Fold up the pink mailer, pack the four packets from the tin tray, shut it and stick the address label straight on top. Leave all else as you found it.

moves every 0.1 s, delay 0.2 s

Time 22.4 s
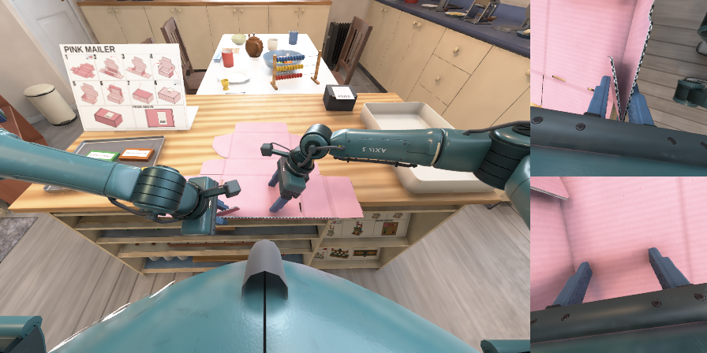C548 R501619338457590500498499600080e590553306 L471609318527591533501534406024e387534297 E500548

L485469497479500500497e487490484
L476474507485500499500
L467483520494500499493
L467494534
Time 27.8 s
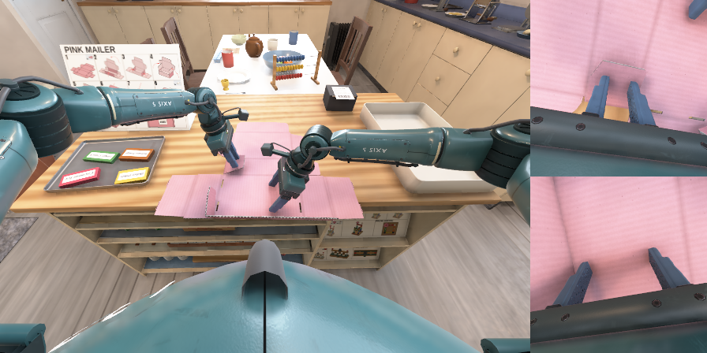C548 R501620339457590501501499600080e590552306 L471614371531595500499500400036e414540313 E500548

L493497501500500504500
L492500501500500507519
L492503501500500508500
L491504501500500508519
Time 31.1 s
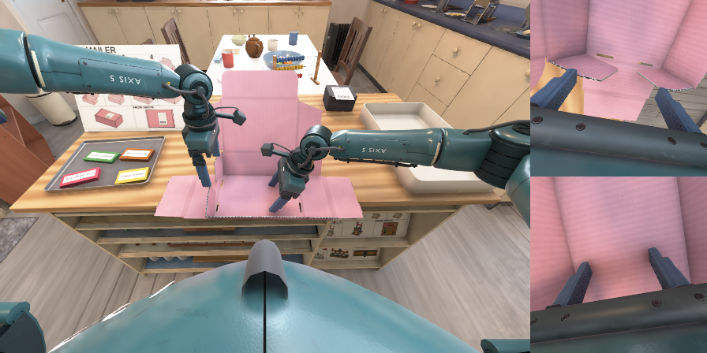C548 R501620339457590501501499600080e590553307 L461599346500600495498495400110e405519306 E500548

R500515501 L501509496502501500493
R500511501 L501511499501500501500
R499508501 L501514501500500501480
R499507501 L502516501500500500500
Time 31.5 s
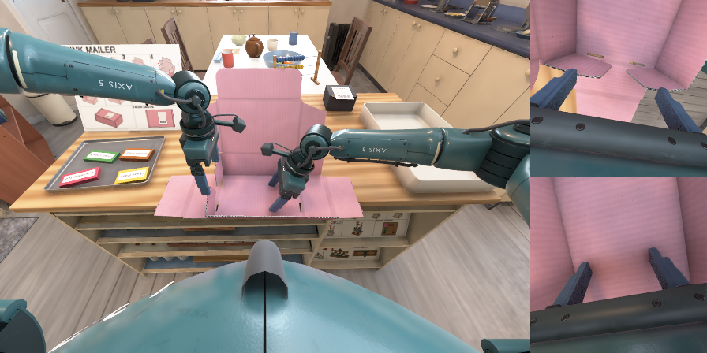C548 R501619339457590501501499600080e590553307 L462599342500600499498499400104e405517305 E500548

L503517501501500500481
L504517501
L505516500500500501485
hold
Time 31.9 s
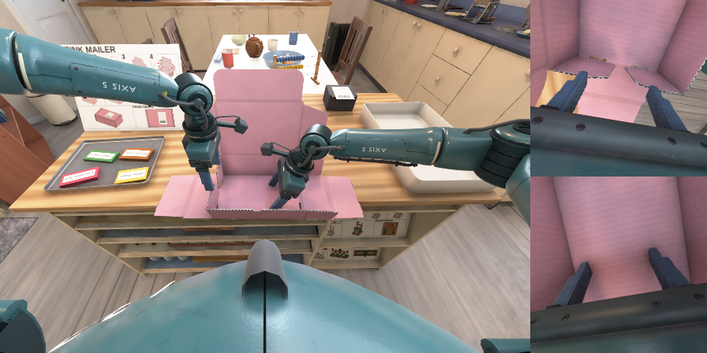C548 R501619339457590501501499600080e590552307 L463601343501600501498501400073e406518306 E500548

hold
hold
hold
hold
R503499502499501500486
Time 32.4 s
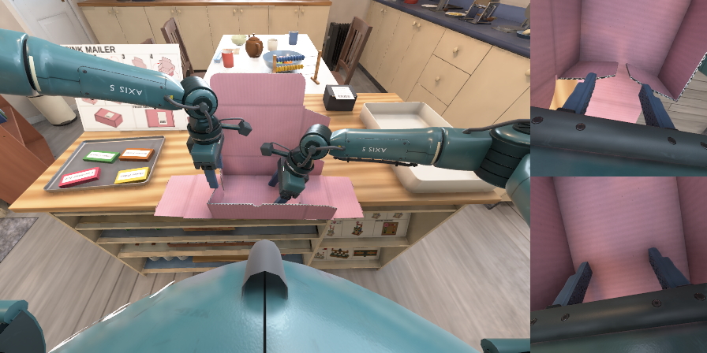C548 R501619339457590501501499600080e590552307 L464602344500600502498502400061e407518307 E500548

R506491503499501500472
R507484504
R509483504500500500472
R517485506500503503500
R527487509501507507478
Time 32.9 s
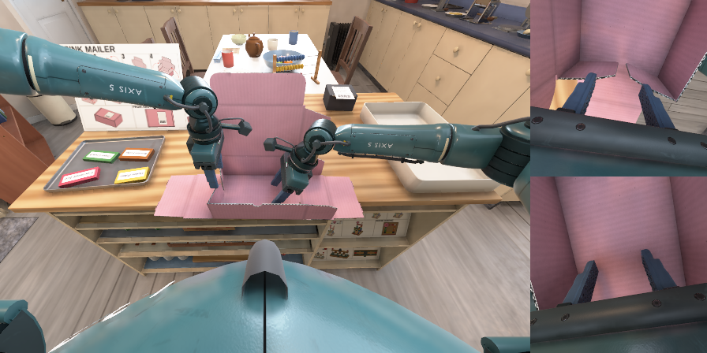C548 R504614340457590501502500600052e593550305 L464602343500600502498502400061e407518306 E500548

R539492512502511511500e539500470
R547496514503513514483
R551498516503514515500
R551498517503515515483
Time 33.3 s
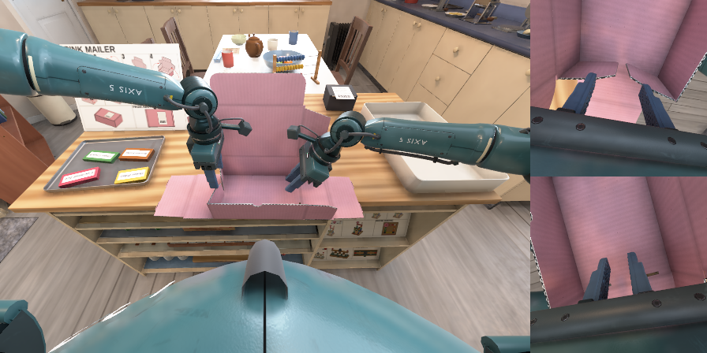C548 R518609344447584509514498599022e609550292 L464602343500600502498502400061e407518306 E500548

R549498519503515515500
R545499523502514514500
R527502535501508509500
R505505544
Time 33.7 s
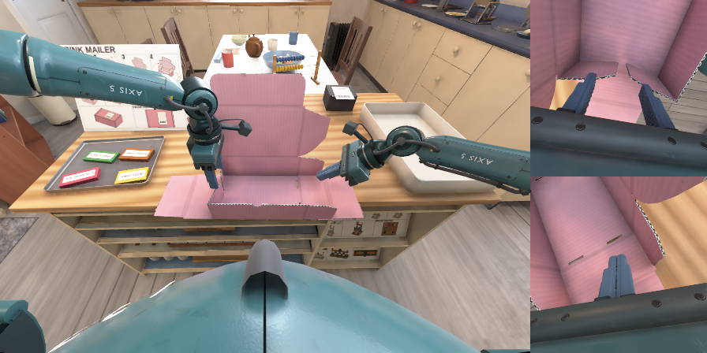C548 R541608351433569527536499593000e621554276 L464602343500600502498502400061e407518306 E500548

R477505534500500500500
R460504515500501499500e481499526
R472503494500505497500
R493503479499509496500
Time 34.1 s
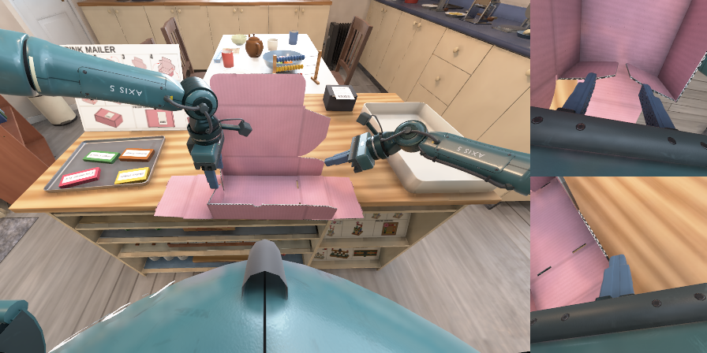C548 R539609365431565530541501591000e613557287 L464602343500600502498502400061e407518306 E500548

R496505470497511495500
R491505468497512495500
R481503472497512496500e502497498
R474503477496513496500e495507506
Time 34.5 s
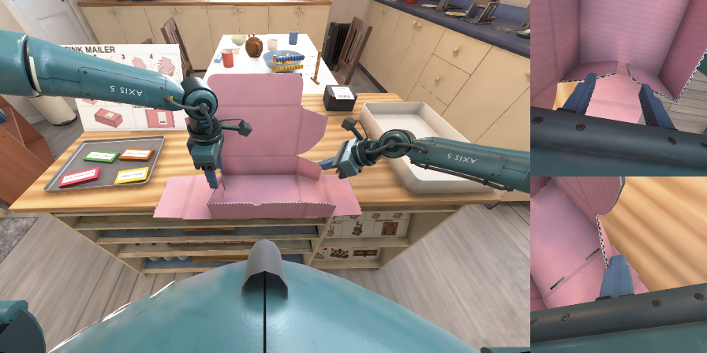C548 R535610358438569537551500586000e616552284 L464602343500600502498502400061e407518306 E500548

R469503487496513495500e485513517
R466501497497513496500e477513525
R467501506497513497500e471510529
R471501514497513497500e467507530
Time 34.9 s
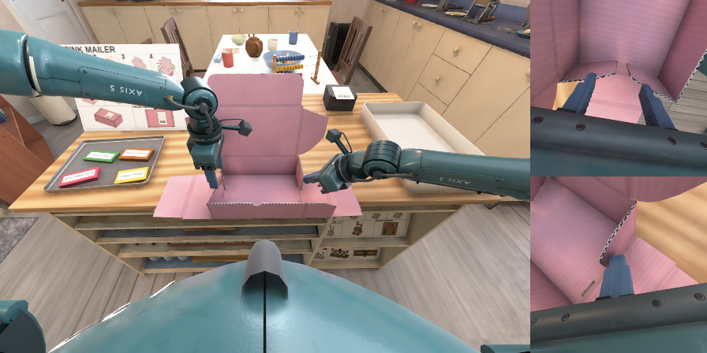C548 R522611348452575545568500573000e611555290 L464602343500600502498502400061e407518306 E500548

R477502520496512497500
R483502522497510497500
R491501515
R500500503499501500500
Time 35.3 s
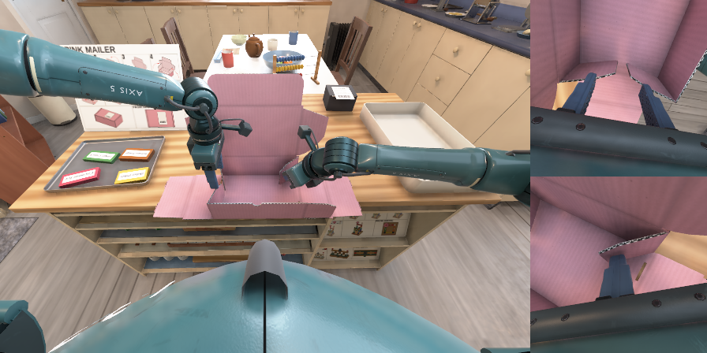C548 R511612354464580548581500559000e598557301 L465602343501600502498502400061e407518306 E500548

R517497485
R532494472500497499500
R539495470498485496500
R542498473495472494500
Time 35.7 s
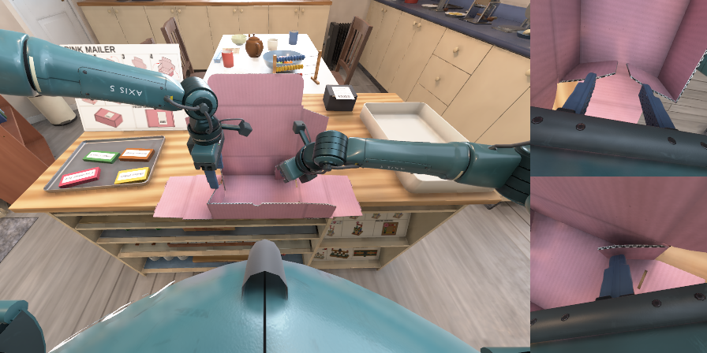C548 R514611351466581548582500558000e604556296 L465602343501600502498502400061e407518306 E500548

R543500476493467493500
R543499478494467492500
R540499474494468493500
R535500467494471494500
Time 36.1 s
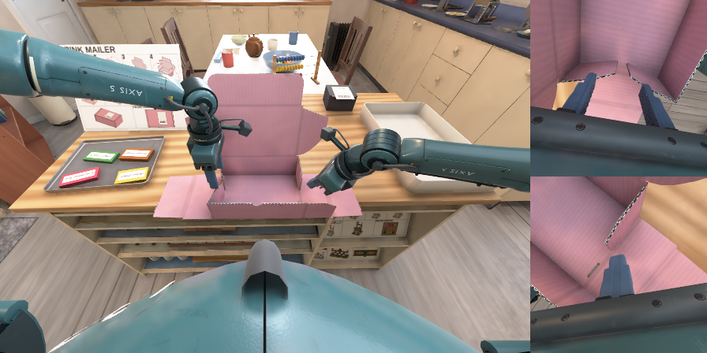C548 R533609340459587528553498585000e618548282 L464602343500600502498502400061e407518306 E500548

R522501459496481496500
R507501452498492498500e514494473
R486502461
R464501479500499500500
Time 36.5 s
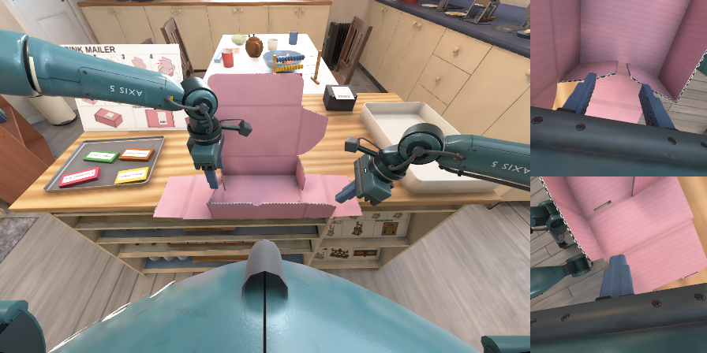C548 R545609326460591510523500597000e623546273 L464602343500600502498502400061e407518306 E500548

R466501500
R487501518499497500500
R498501528499496500500
R495500532500496500500
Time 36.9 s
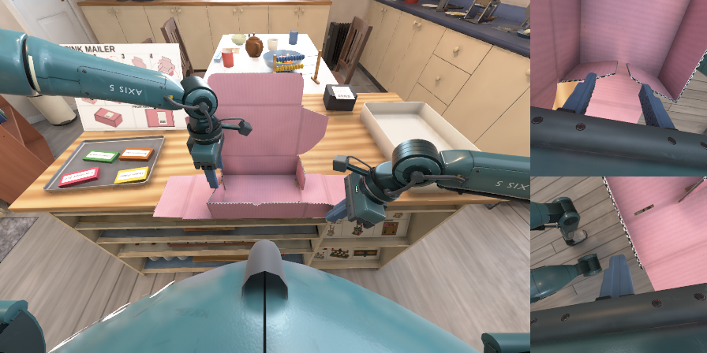C548 R534609316460591509520499598000e621546277 L465602343501600502498502400061e407518306 E500548

R486500531500496500500
R478501527500496500500
R472501519500496500500
R468501511501496500500
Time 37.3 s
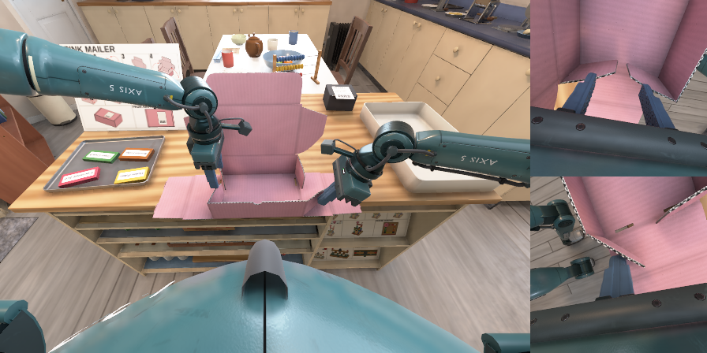C548 R530609330460591505513501599000e613547289 L464602344500600502498502400061e407518306 E500548

R466500501501495500500e478500521
R468500492500496500500e481498517
R473500485500496501500e487499511
R480501479500496501500
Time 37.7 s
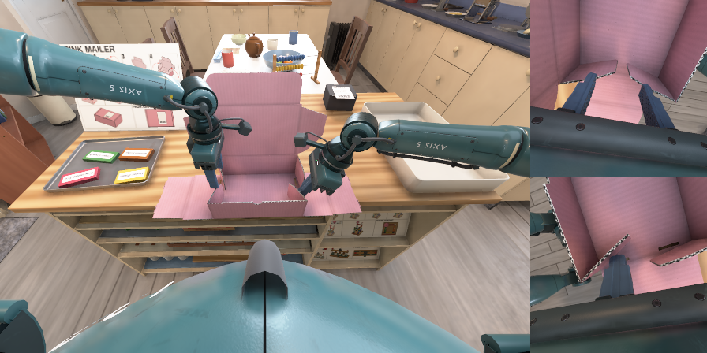C548 R516610333460592502506500600000e603547299 L464602343500600502498502400061e407518306 E500548

R488501483
R495501493500499500500
R510499506
R529497520
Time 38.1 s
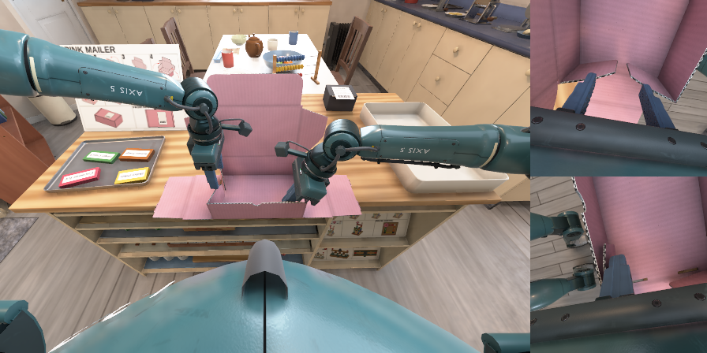C548 R509610326459591501502500600000e601548300 L464602343500600502498502400061e407518306 E500548

R542498520496510503500
R546501509490526508500
R545504500486535512500
R545505496485538513500
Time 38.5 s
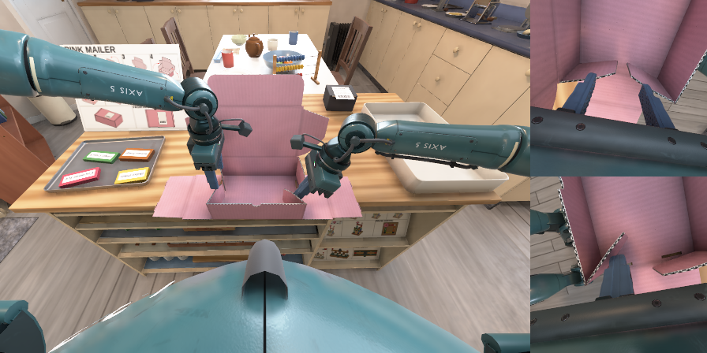C548 R523609332456590502513505599000e612548290 L465602343501600502498502400061e407518306 E500548

R546506494484538512500
R546505494484538512500
R546505494485539513500
R547506494485539513500
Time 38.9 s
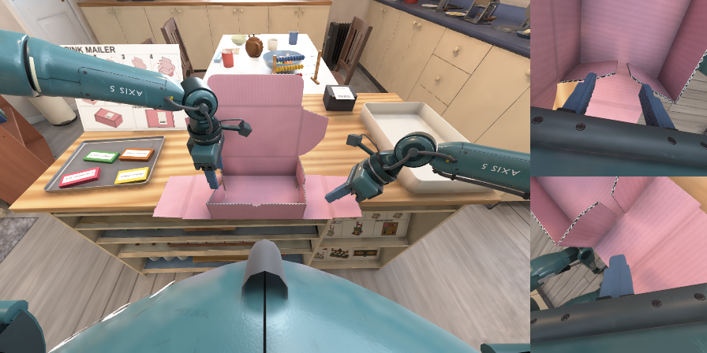C548 R543611330442581511561533572000e626549267 L464602343500600502498502400061e407518306 E500548

R544508494484538512500
R539511495484538512500
R526523496489528509500
R509539498495512504500
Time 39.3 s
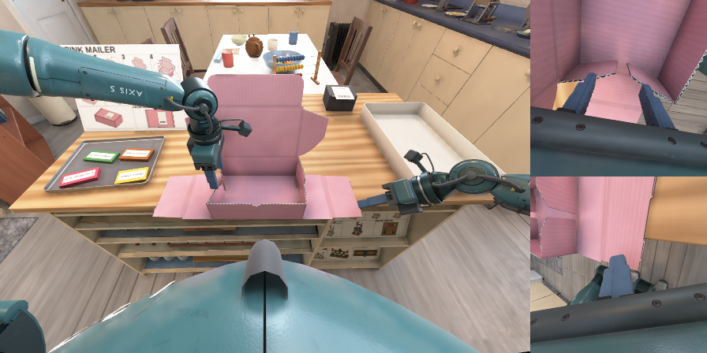C548 R564613327439573529579559517000e631545247 L464602343500600502498502400061e407518306 E500548

R500536500
R499518500500500499500
hold
hold
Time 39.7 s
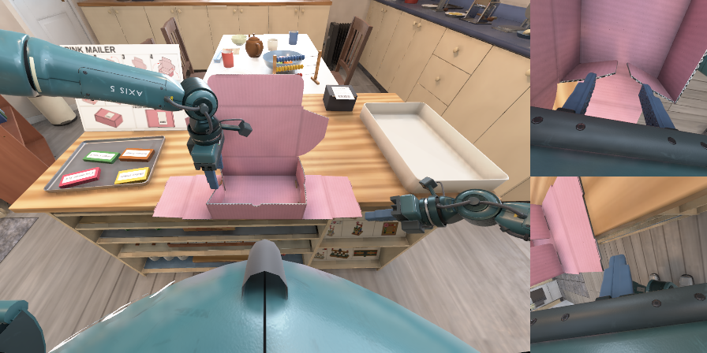C548 R568627325440572535576565498000e630548249 L464602343500600502498502400061e407518306 E500548

R499500501
hold
R496500502
R483502505500499500500
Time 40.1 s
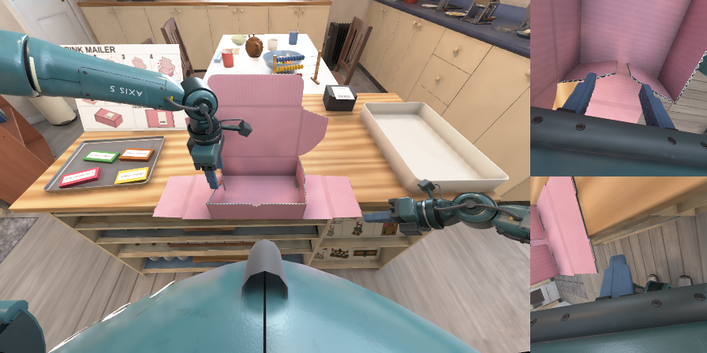C548 R568627325441572535577564499000e630548250 L465602343500600502498502400061e407518306 E500548

R474501507e497503518
R481489505
R490474502
R488463501
